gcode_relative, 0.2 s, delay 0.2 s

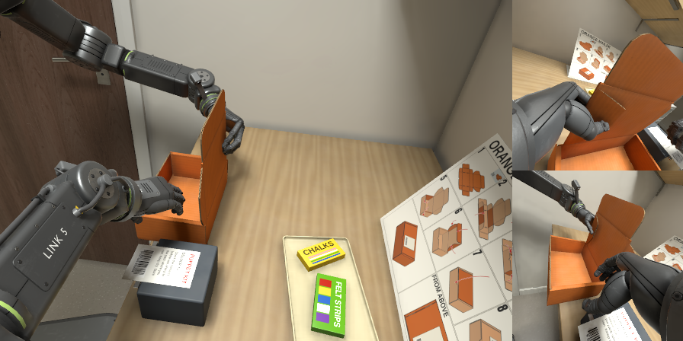R 348 -71 984, -2 34 -94, 85 49 16, 45, tips 13 11 105, 18 68 105, 3 68 105, -10 69 102, -23 71 92. L 502 104 994, -32 -87 -38, -94 35 0, 3, tips 12 -23 104, 17 -38 104, 4 -39 104, -11 -41 101, -22 -43 91. Base. Camera 394 -565 1442, 21 77 -60, 97 -21 7

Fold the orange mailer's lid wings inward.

T1 G91 G1 X6.0 Y-7.9 Z1.1 A4.7 B2.5 C-6.0 S45.1
T2 G91 G1 X0.0 Y0.0 Z0.0 A0.0 B0.0 C0.0 S0.6
T2 M100 (index) 0.1 -0.9 0.4
T2 M100 (middle) 0.6 0.7 -1.2
